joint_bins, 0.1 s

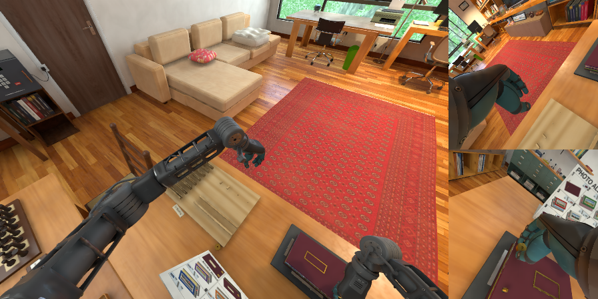R joints 45 55 -70 87 -87 97 47, 389 -332 74, 0 -1 -100, -95 30 0, 16, tips 16 30 124, 24 62 125, 6 62 125, -10 42 56. L joints 57 22 -47 81 55 -74 -3, 646 71 281, -2 2 -100, -73 69 3, 20, tips 15 -29 125, 24 -64 126, 6 -65 125, -10 -41 66. Torso joints 457. Base. Camera 233 28 820, 62 24 -75, 36 -93 0

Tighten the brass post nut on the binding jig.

119 137 136 132 141 107 154 4 128 128 128 128 128 128 128 128 128 128 128 128 128 128 128 128 128 128 128 54 128 128 128 128 128 128 128 128 128 128 128 128 128 128 128 128
